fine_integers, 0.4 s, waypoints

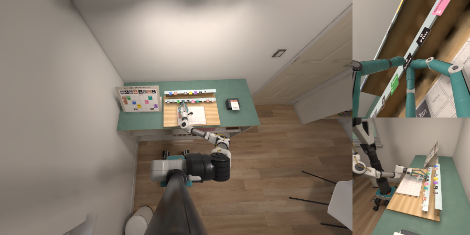R 658 -96 67, 98 1 -21, -21 0 -98, 8, tips 0 -19 200, 5 2 199, -5 2 199. Base. Camera 33 -8 1194, 38 -1 -93, -2 -100 0
65781,-9563,6701,-13698,13583,-10871,771,0,-1941,19958,534,239,19852,-518,188,19869,0,0,0

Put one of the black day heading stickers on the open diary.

65786,-9530,6678,-13699,13578,-10868,177,0,-1443,20016,353,181,19816,-239,204,19780,0,1,0
